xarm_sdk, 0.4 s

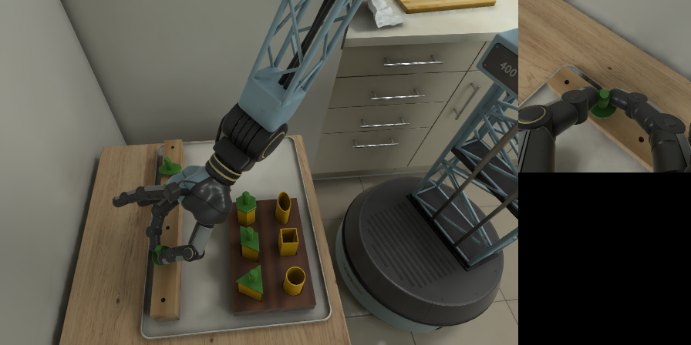R 896 -48 124, 74 20 -64, 30 -95 5, 8, tips 0 -18 175, 30 116 163, 0 13 177, -30 117 163. Camera 844 246 709, -25 -53 -81, -92 40 2
arm.set_servo_cartesian([896.2, -48.3, 124.3, 175.1, -50.2, 21.2])
arm.set_gripper_position(45)
arm.move_thumb(0.0, -17.9, 174.9)
arm.move_index(30.3, 116.2, 163.4)
arm.move_middle(0.0, 13.3, 177.1)
arm.move_ring(-30.3, 117.2, 163.3)

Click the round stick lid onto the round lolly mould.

arm.set_servo_cartesian([887.9, -41.1, 204.7, 175.2, -50.1, 21.3])
arm.set_gripper_position(0)
arm.move_thumb(0.0, 0.8, 166.6)
arm.move_index(30.3, 103.6, 171.8)
arm.move_middle(0.0, -15.8, 161.8)
arm.move_ring(-30.3, 104.2, 172.0)
